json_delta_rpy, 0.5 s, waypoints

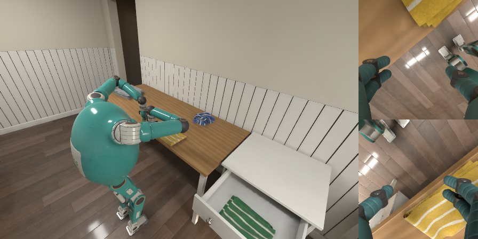R 321 3 900, 6 2 -100, 63 78 5, 76, tips 0 -47 146, 12 46 147, -12 46 147. L 365 184 902, 7 1 -100, -68 -73 -5, 84, tips 0 51 146, 12 -50 147, -12 -50 147. Base. Camera -255 -828 1666, 62 59 -52, 71 -70 5

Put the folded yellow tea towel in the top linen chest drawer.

{"right": {"position": {"x": 28.4, "y": -42.4, "z": -20.0}, "rotation": {"roll": 2.1, "pitch": -2.0, "yaw": -17.8}, "grip": 0.72, "thumb": {"thumb_x": 0.0, "thumb_y": -8.3, "thumb_z": 0.0}, "index": {"index_x": 0.0, "index_y": 8.7, "index_z": 0.1}, "middle": {"middle_x": 0.0, "middle_y": 8.7, "middle_z": 0.1}}, "left": {"position": {"x": 10.7, "y": -31.8, "z": -20.0}, "rotation": {"roll": 2.3, "pitch": -2.1, "yaw": -21.1}, "grip": 0.77, "thumb": {"thumb_x": 0.0, "thumb_y": 7.1, "thumb_z": 0.0}, "index": {"index_x": 0.0, "index_y": -7.0, "index_z": 0.1}, "middle": {"middle_x": 0.0, "middle_y": -7.0, "middle_z": 0.0}}, "base": {"forward": -0.3, "left": -0.4, "turn_left": 0.0}}
